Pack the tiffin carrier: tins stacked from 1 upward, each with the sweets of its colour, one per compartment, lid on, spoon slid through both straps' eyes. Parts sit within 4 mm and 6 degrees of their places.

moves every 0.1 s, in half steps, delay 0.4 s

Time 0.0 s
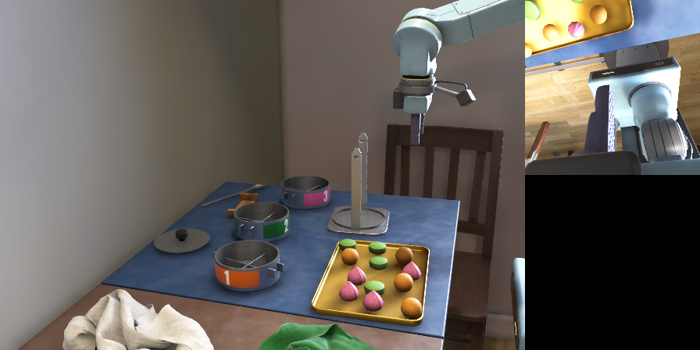C519 R571581524500600501535500594072e650513512

hold
R500494500
R500482500e500482500
R500466500e500464500
R500454500e500456500
R500450500e501458499
R500452500e501458499
R500458500e500460500
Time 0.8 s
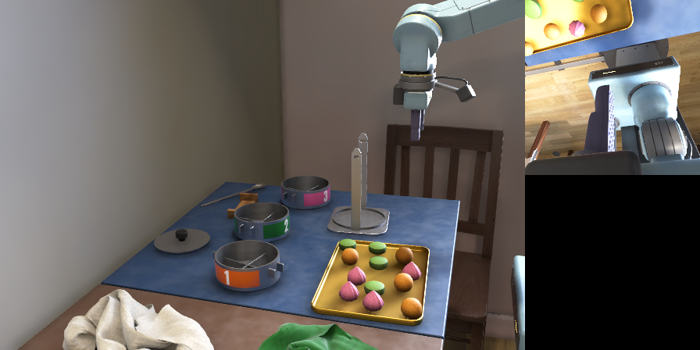C519 R571578524500600501535500594072e650511512

R500462500e500460500
R500470500e499460501
R500486500e497472503
R500498500
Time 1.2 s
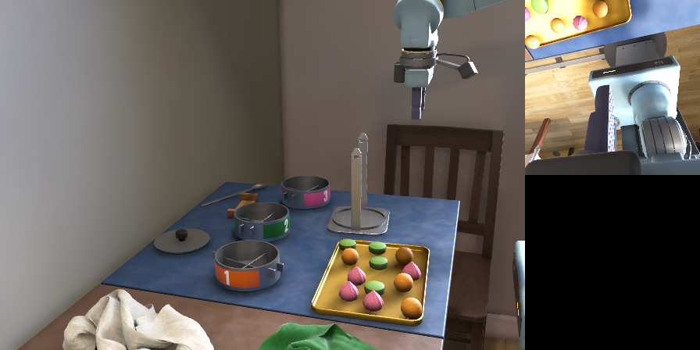C519 R571569524500600501535500594072e650502512

hold
hold
hold
R499514499500500500473
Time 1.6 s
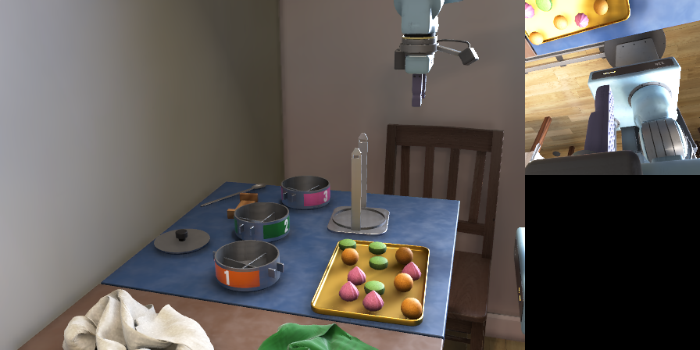C519 R571563524500600501535500594072e650494512

R497534494
R494560489
R494578486
R493592484
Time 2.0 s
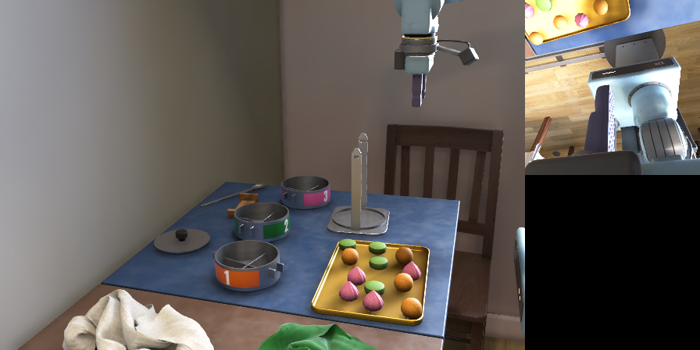C519 R571563524500600501535500594072e650494512

R493594484
R493594484
R491594486
R491596483
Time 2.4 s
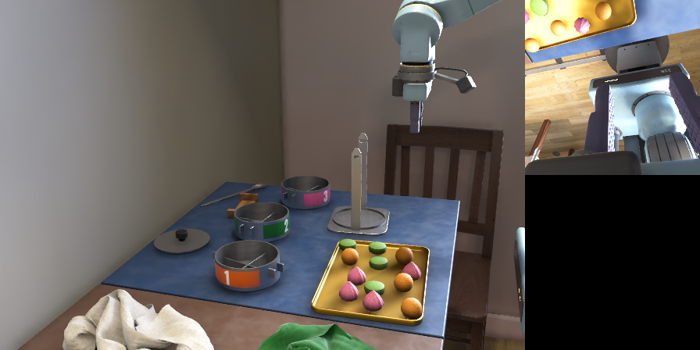C519 R570575522500600500534500594045e645494513

R491594483
R493592484
R491594486
R493592484
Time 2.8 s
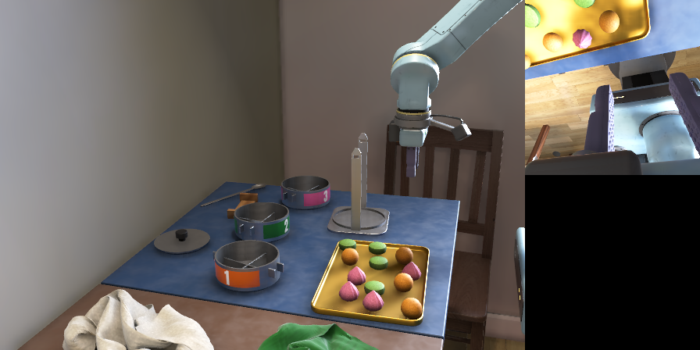C519 R568596519500600500534500594045e633496515

R494586486
R496562490
R496540493
R499518496
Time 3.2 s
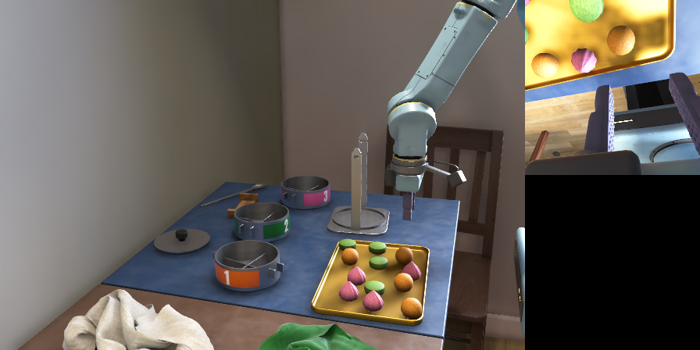C519 R566617515500600500534500594045e616502516

R500506500
hold
hold
R500510500
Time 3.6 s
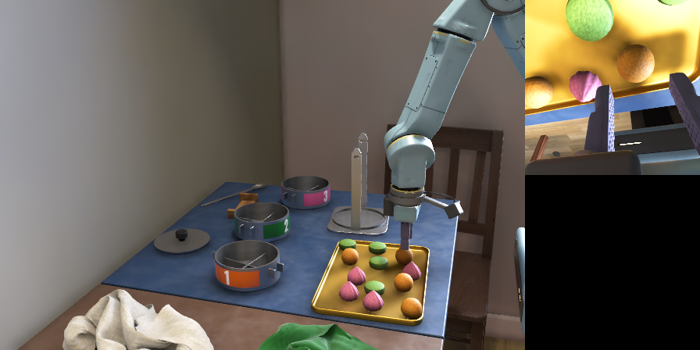C519 R565632513500600500534500594045e603509515

R501522501
R500532500
R500532500
R501524504
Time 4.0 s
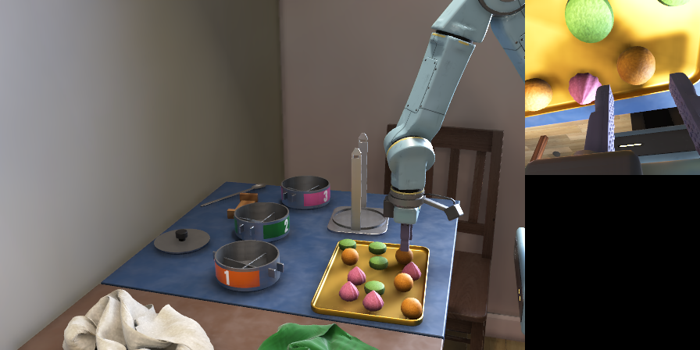C519 R565633513499600500534500594045e602509515

R503516508
R501508507
hold
hold
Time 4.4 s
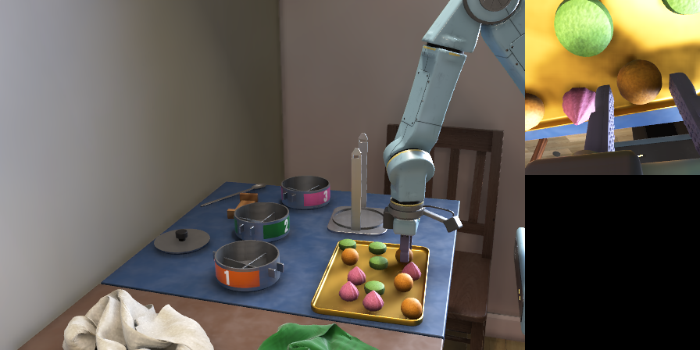C519 R565640513500600500534500594045e597513515

R500498500500500500489
hold
R500500500
hold
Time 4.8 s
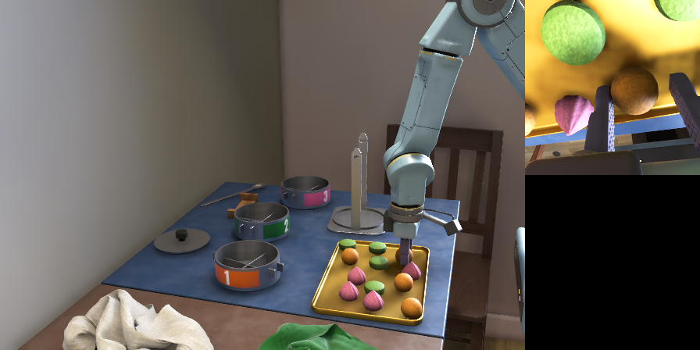C519 R565641514500600500534500594045e595514515

hold
hold
R500482500
R493464499500498500500
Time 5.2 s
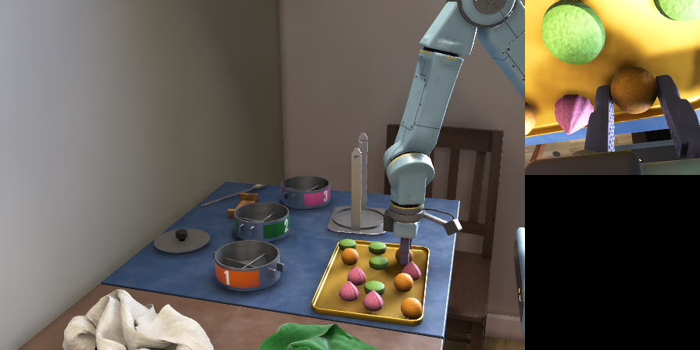C519 R565641514500600500534500594034e595514516

R465462496500492500500
R431472493500484500500e494504514
R409478492500480500500
R404480492500480500500
R400482491500480500500
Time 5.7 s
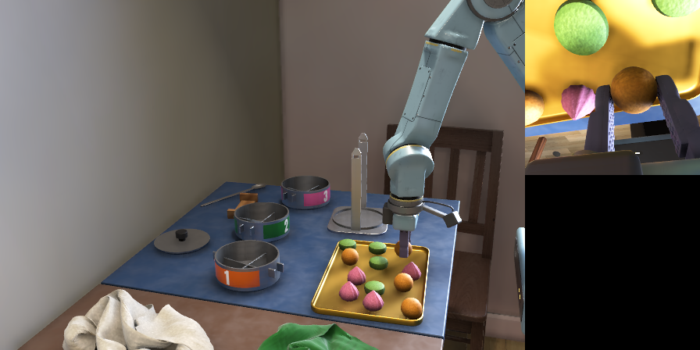C519 R564636514500600500533500594034e598512516

R397484491500478500500
R398486492500478500500
R400488491499480501500
R400490491499480501500
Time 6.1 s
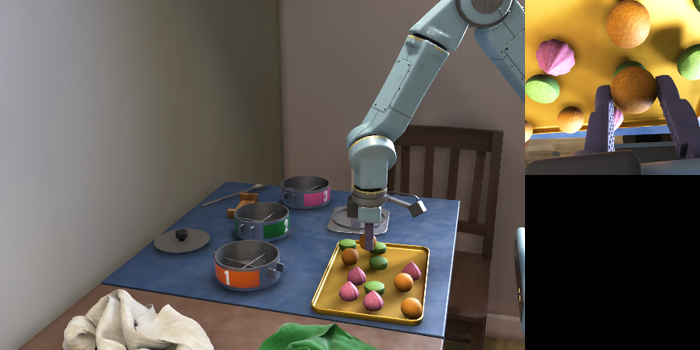C519 R544631512500600501519499598034e594514518

R398490492500480500500
R402492491501480501500
R408492491500480503500
R431498493499486501500
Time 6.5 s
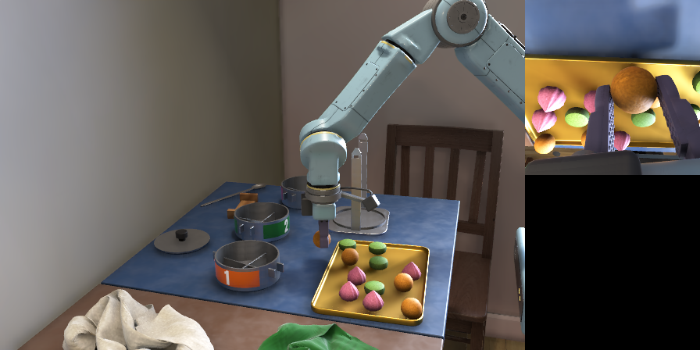C519 R521628511500600500502500600034e585523519

R455504497500492500500
R479502499
R494500500
hold
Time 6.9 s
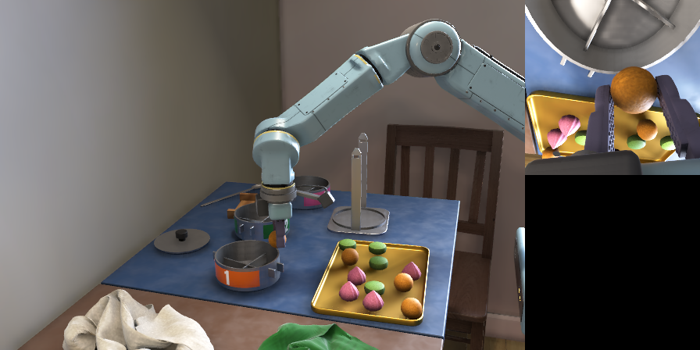C519 R501626509500600501487499599034e573536518

hold
R500510500
R499522501
R497542500
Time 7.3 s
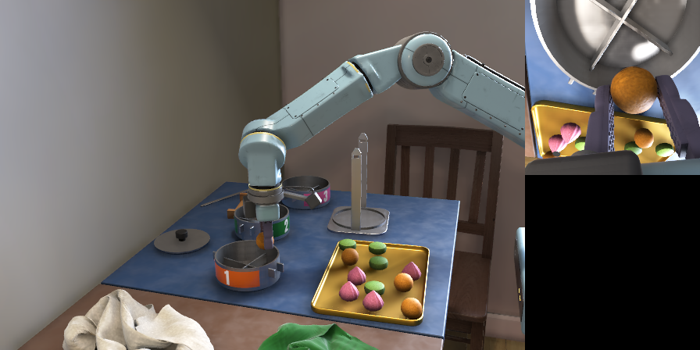C519 R497626509500600501485499599034e570541518

R500554500
R500550500
R500534500
R500518500
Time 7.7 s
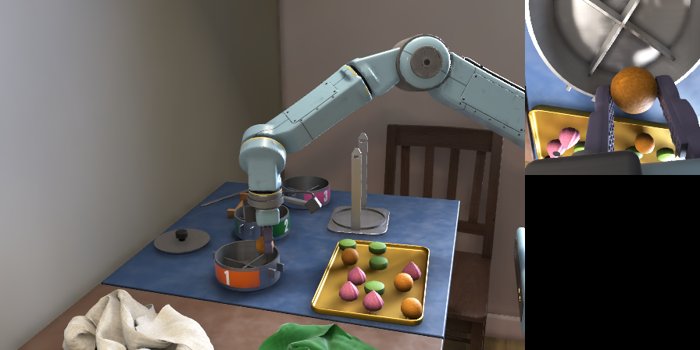C519 R496630509500600501485499599034e569542518

R500508500499500501503
R500502500
hold
hold
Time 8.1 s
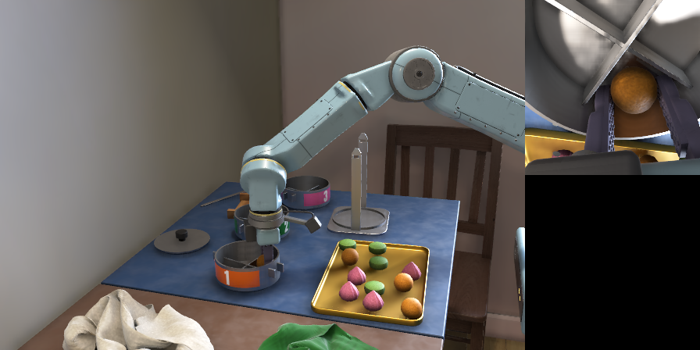C519 R496639509500600501485499599034e566547518

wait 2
R500488500
R500474500
R500456500
R506446500
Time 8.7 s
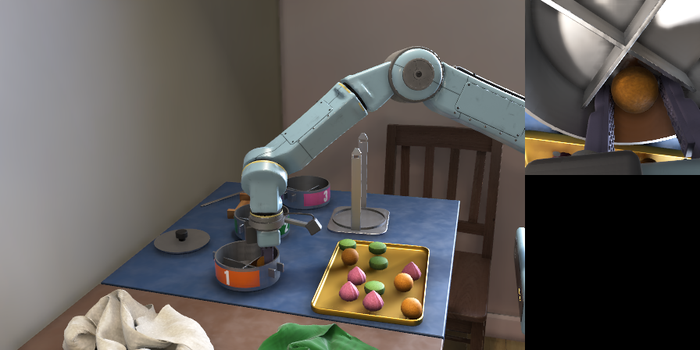C519 R496640509499600500485500599037e566547518

R537460503
R569480509500500500507
R588494514
R592500515
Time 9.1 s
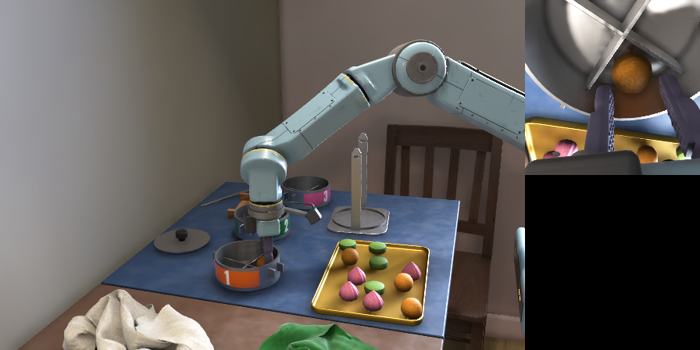C519 R496633509499600500485500599037e568545518

R591504514
R591508514501500499500
R589510512
R579512511
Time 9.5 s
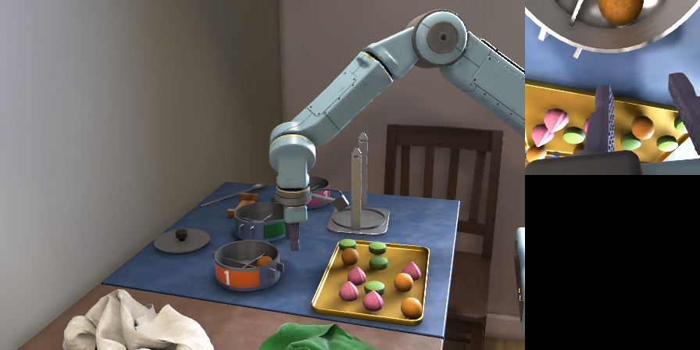C519 R512629511499600500485500599044e577532520

R557512508
R537512505
R517508503
hold
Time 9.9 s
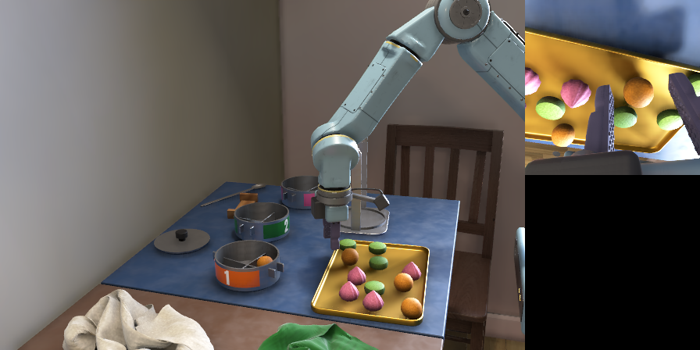C519 R532631513499600500485499599044e586521522

hold
R500512500
R500524500
R499532499
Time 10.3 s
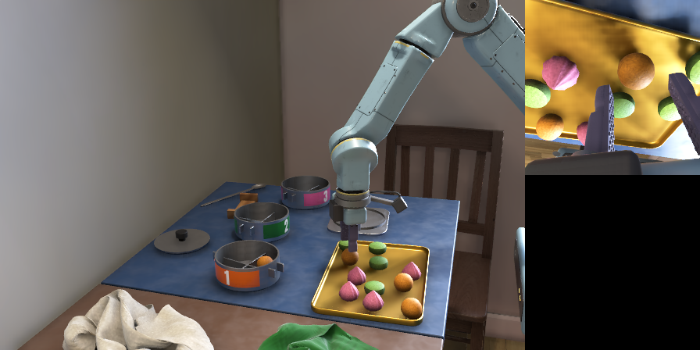C519 R539633514499600500485499599044e590519522

R500532500
R500526506
R499516510
R499508507
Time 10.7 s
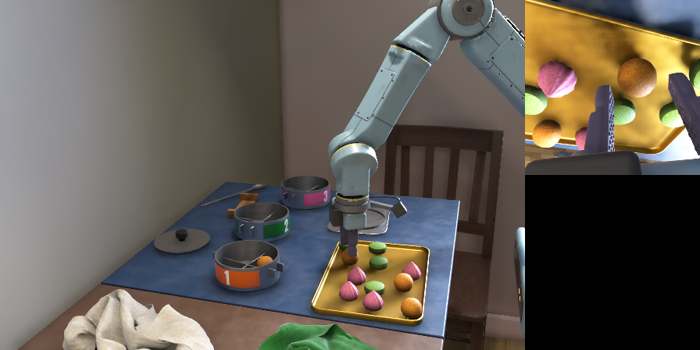C519 R538636514499600500485499599044e588520522

hold
hold
R500498500500500500489
hold
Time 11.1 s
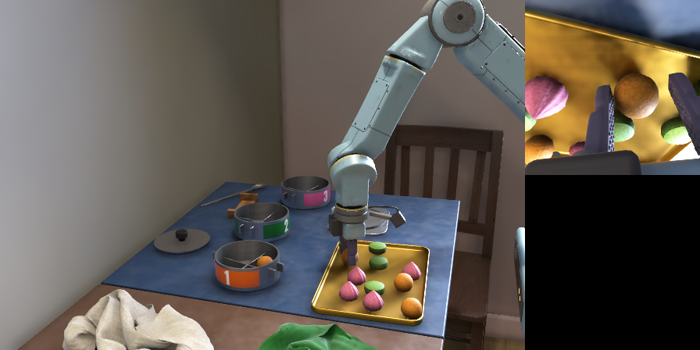C519 R538641515500600500485500599044e585523522

hold
hold
hold
hold
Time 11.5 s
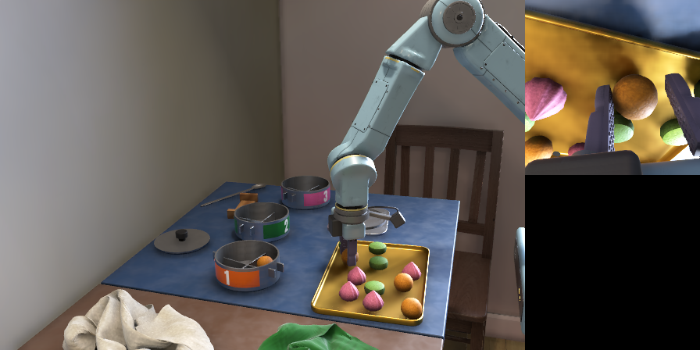C519 R538641516499600500485500599037e585523523

R500482500
R496462499
R469458495
R436466488
R416474485
R411476485
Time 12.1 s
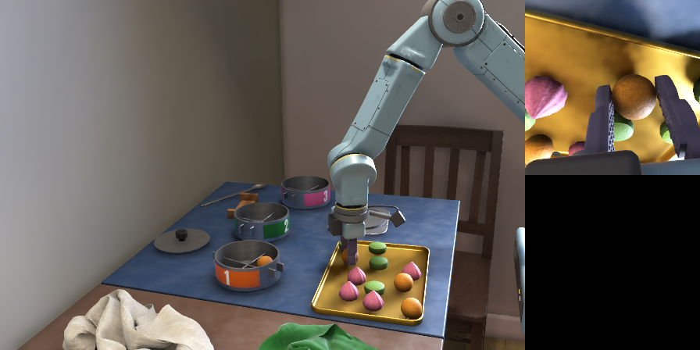C519 R538640516500600500485500599034e586523523

R409480486e460540497
R409482484e459546496
R408482485
R407484484
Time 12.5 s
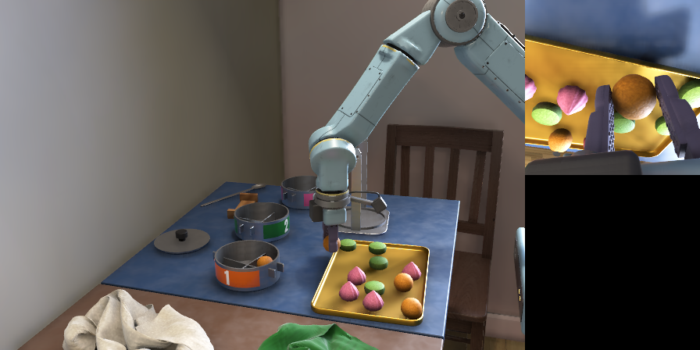C519 R526631514500600501485499599034e584524522

R409486486
R415490486
R424492486
R433496490
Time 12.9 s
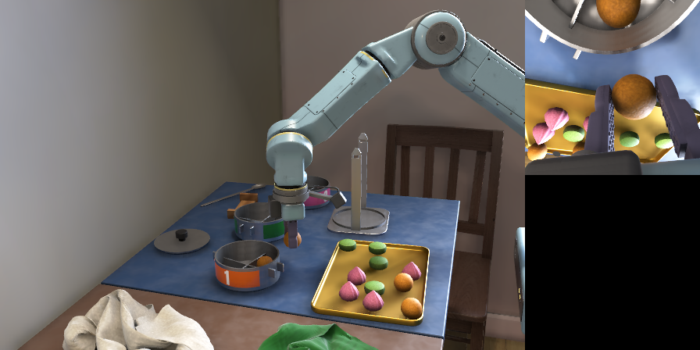C519 R506627510500600501485499599034e575534520

R441500492
R453506493
R467512493
R480510497
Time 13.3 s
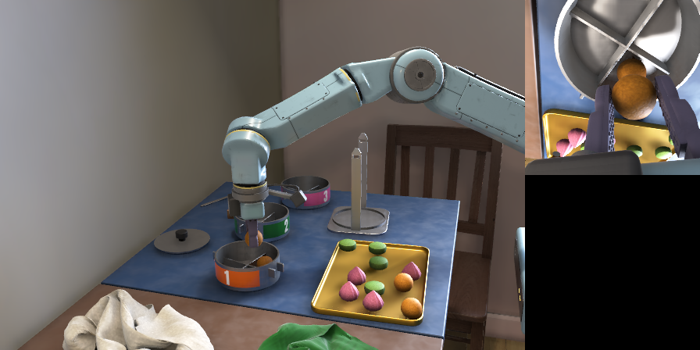C519 R488624507500600501485499599034e565550515

hold
hold
hold
R501510501
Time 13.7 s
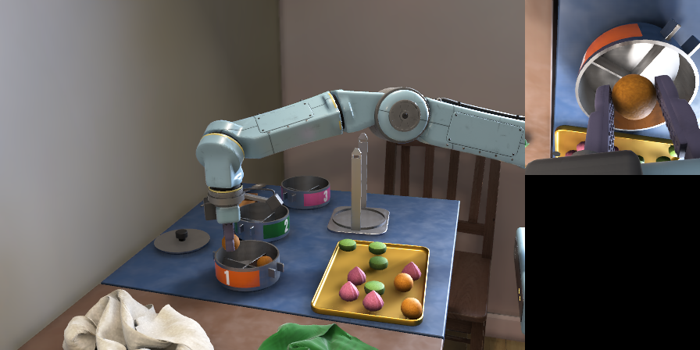C519 R477626506500600501485499599034e558566511

R503522500500498500500
R501540501
R500554500
R500550500
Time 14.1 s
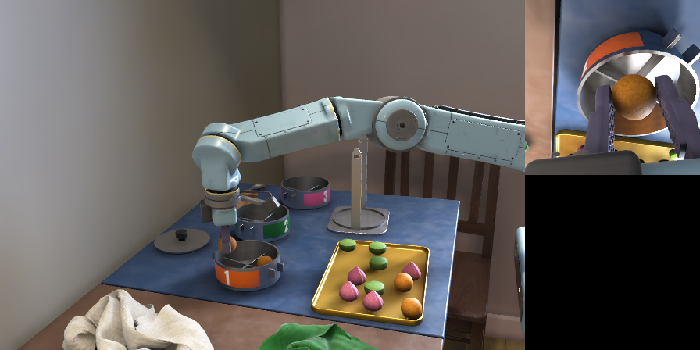C519 R476626506500600501485499599034e558568510

R500534500
R500518500
R500508500500500500503
hold
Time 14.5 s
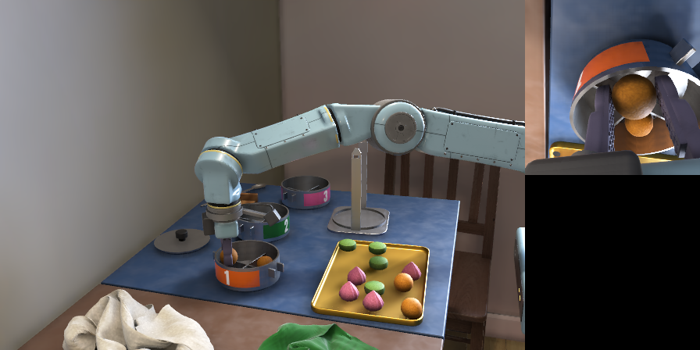C519 R477633506500600501484499599034e557570511

hold
hold
hold
hold
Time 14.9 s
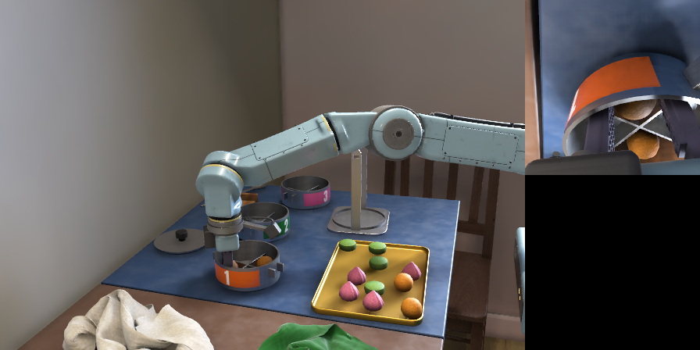C519 R477640506500600501484499599034e556572511

R500488500
R500474500
R501456499
R503446497
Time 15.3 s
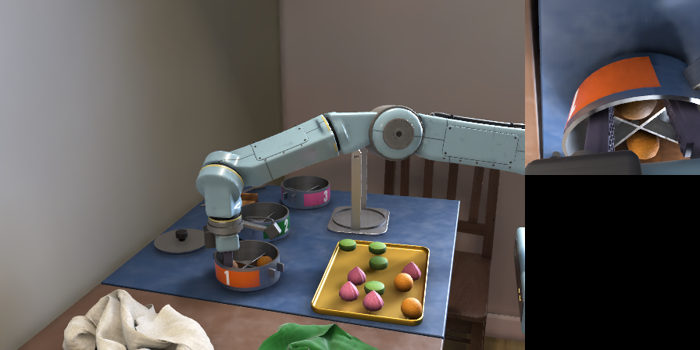C519 R477640506500600501484499599037e556572511

R520460494500508500500
R541484490500516500500
R551494488500520500500
R557494488500522500508
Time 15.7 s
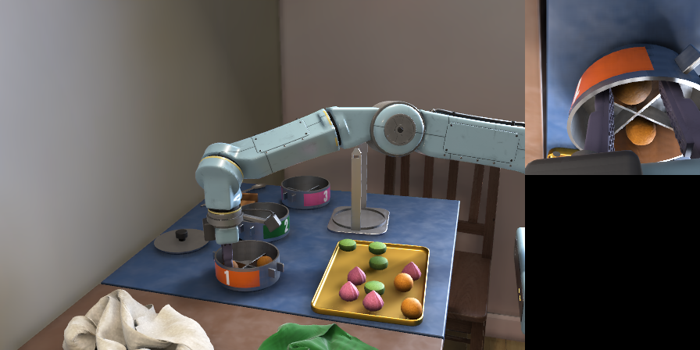C519 R477634506500600501484499599037e557570511

R569498484500526500500
R581498481500530500500
R592500478499534499500
R597502478500538497500
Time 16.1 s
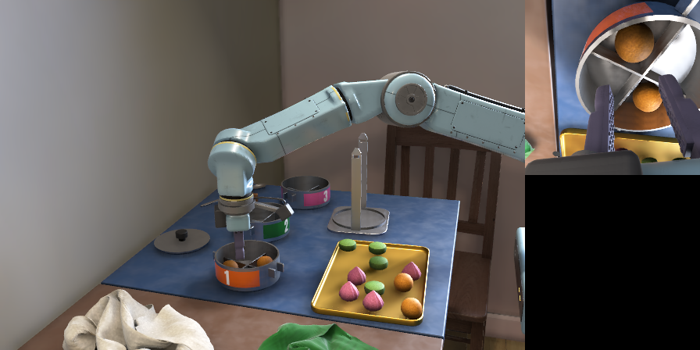C519 R483629504499600501492499600037e562555512

R597502478501538499500e549436487
R599504477500538500500
R599504480499536499500
R596504477500536497500
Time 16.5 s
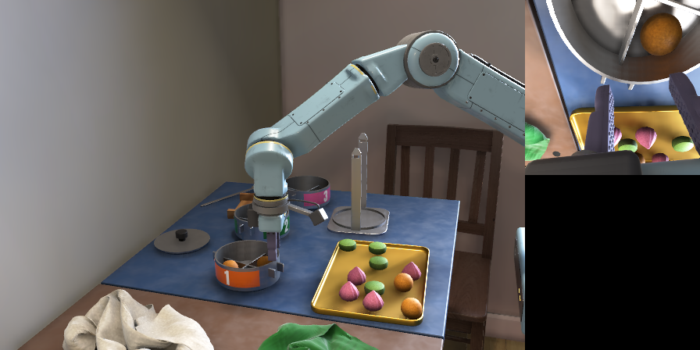C519 R499628500499600500513500599045e572538511

R599506477501538499500
R597506478500536500500
R595508478499536499500
R588510480500534497500
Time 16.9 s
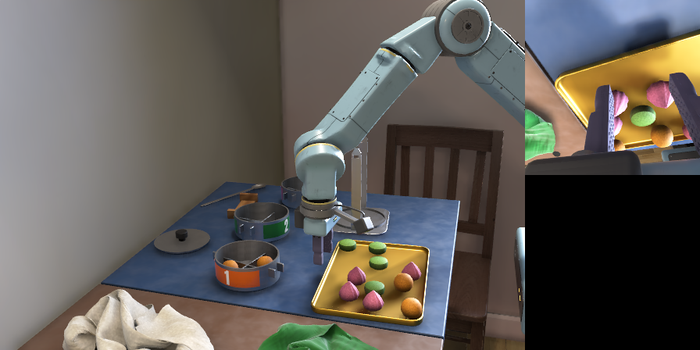C519 R523629495499600500544501590045e583524508

R566510484501526499500
R547510490500518500500
R523506494500510500500
hold
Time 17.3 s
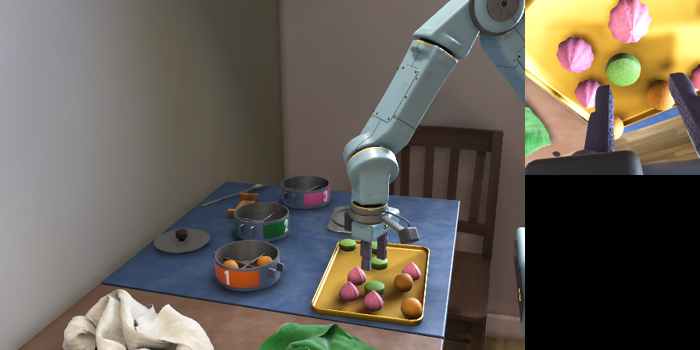C519 R545631490499600500568501573045e594515501

R500500500
hold
R500502500
R499512499
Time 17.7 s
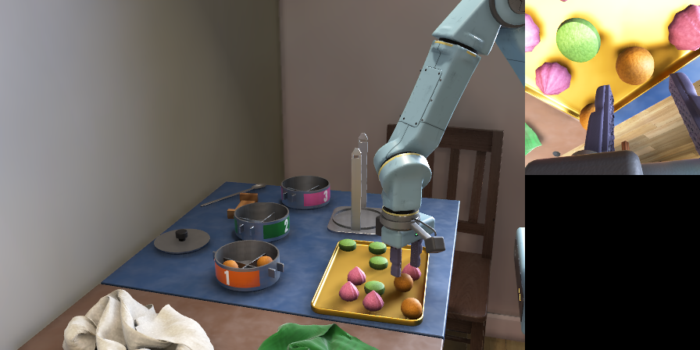C519 R555633487499600500578501562045e598513497

R499522499
R500530500
R501534501
R503526503
R506516506
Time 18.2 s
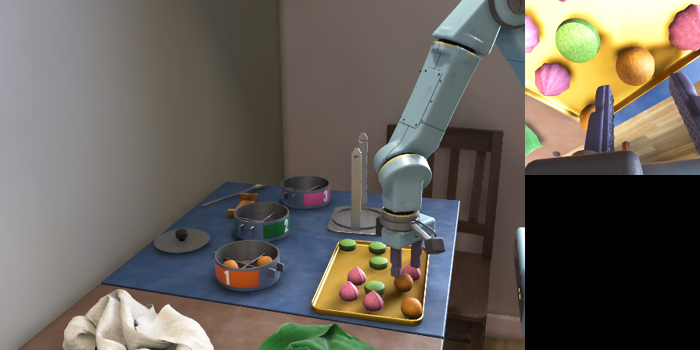C519 R555634487499600500578501562045e597513497

R504508504
R501502501
hold
R500500500500500500489
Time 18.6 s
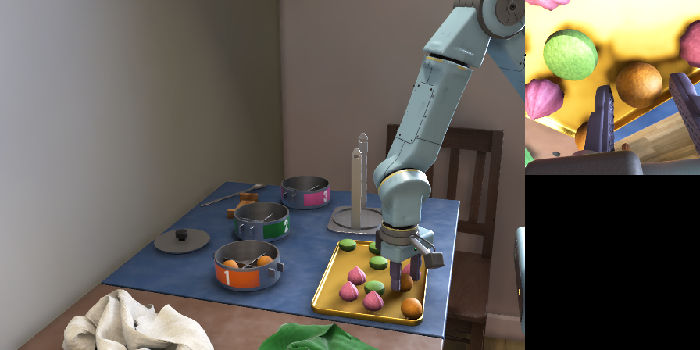C519 R555640487499600500578500562045e593517496

R500500500
hold
hold
hold
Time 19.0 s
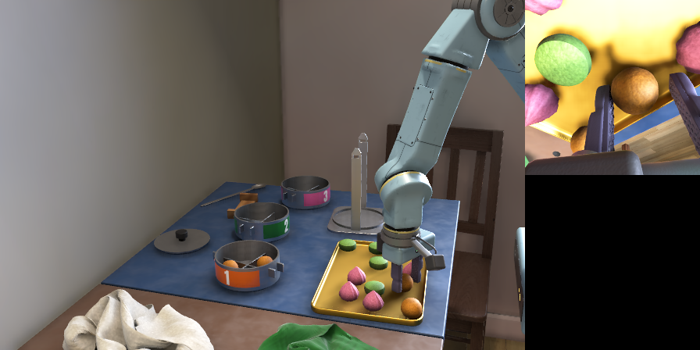C519 R556641488499600500578501562045e592517496

hold
R500480500
R494462500
R462462507500506500500
R425472513500516500500
R401478518500520500500
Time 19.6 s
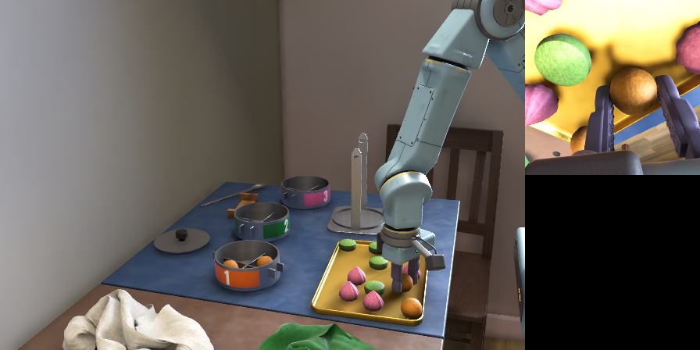C519 R556641488499600500578501562034e592517496

R398482518500520500500
R395484518500522500500
R393484518500522500500
R394486519500522500500
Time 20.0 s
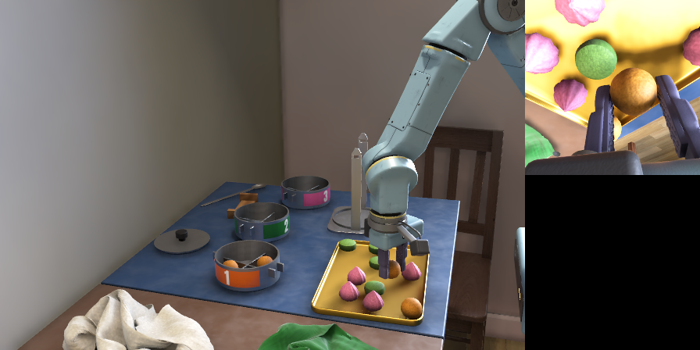C519 R547634489499600500582501557034e594516498

R394488519500522500500
R391488519499520501500
R395490518499520501500
R405492516501520501500
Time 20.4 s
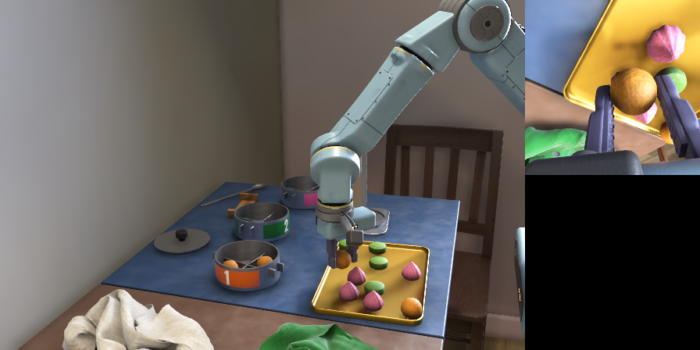C519 R524629493500600501590500543034e585524499

R411494516501518501500
R424496512499514501500
R442502510499510501500
R465502504500506503500
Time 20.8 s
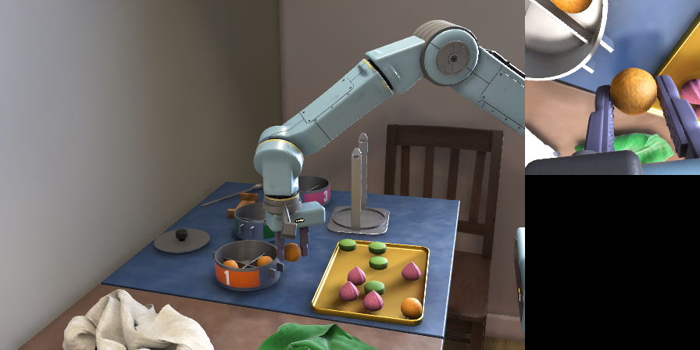C519 R501627498500600500596500528034e573537500

hold
hold
R500500500500500500500
hold
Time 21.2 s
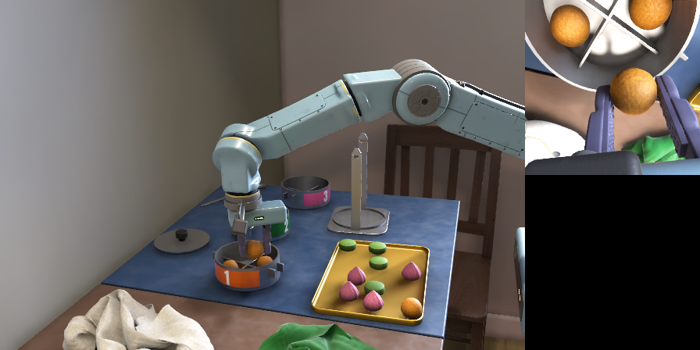C519 R485626501500600500599500517034e563554501

hold
R500510503
R500522503
R499542501
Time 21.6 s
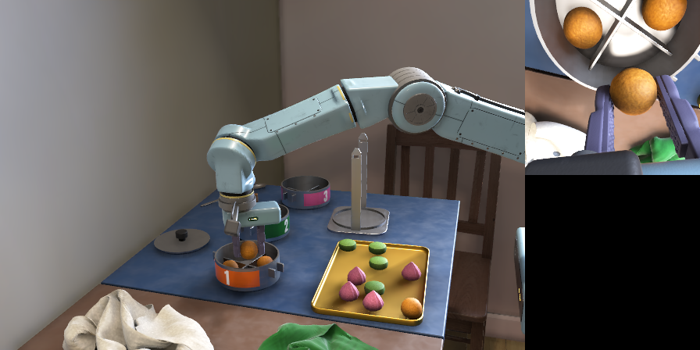C519 R483626501499600500599501516034e563556501

R500556500
R500552500
R500536500
R500518500
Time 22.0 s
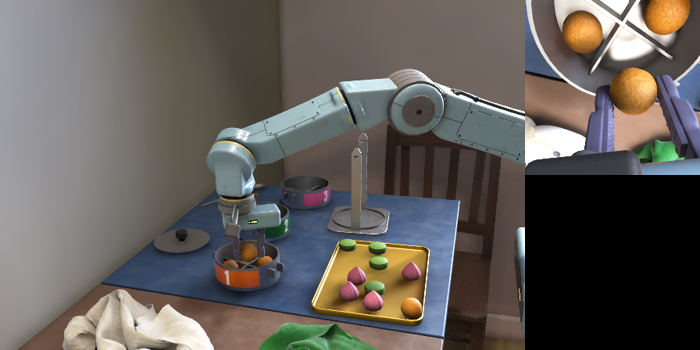C519 R483629501500600501599500516034e562557501

R500508500500502500503
hold
R500500500500500500500
hold
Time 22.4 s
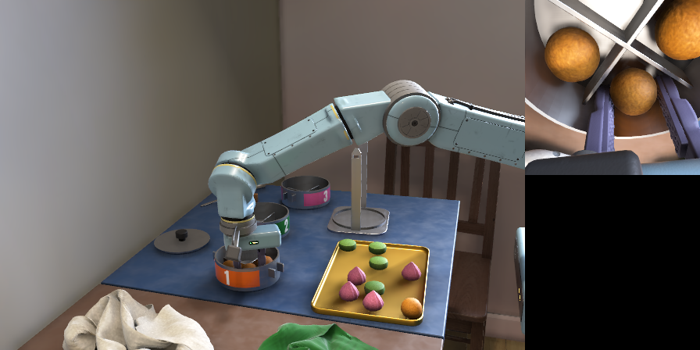C519 R483639501500600501599500516034e560562501

hold
hold
hold
R500488500
R500474500
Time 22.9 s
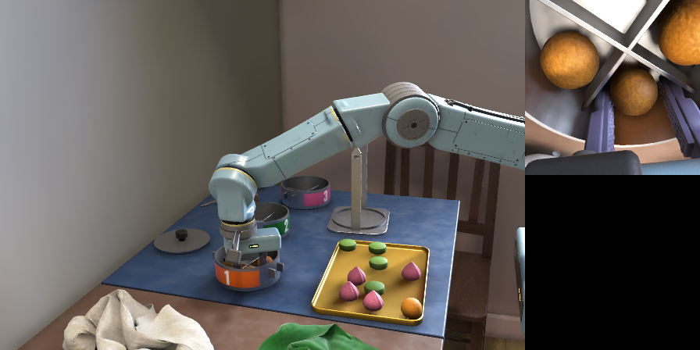C519 R483640501500600500599500515037e560562501

R499454499
R503444497
R530458487500506500500
R561480476500512500500
R578492467500514500504e548416480
